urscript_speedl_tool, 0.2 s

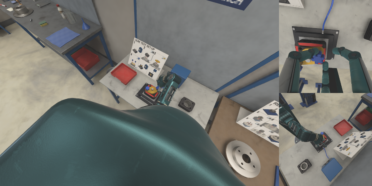R 187 729 394, -1 100 0, 47 1 -88, 46, tips 0 -31 152, 27 16 152, -27 16 153. Base. Camera 904, 0 90 43, 100 0 0

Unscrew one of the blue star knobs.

speedl(in_tool([-0.063, -0.035, -0.001, 0.02, 0.04, 0.91]), a=5)
rq_move(178)
set_thumb([0.000, 0.000, 0.000])
set_index([0.000, 0.000, 0.000])
set_middle([0.000, 0.000, 0.000])
set_base([-0.001, 0.000, 0.00])
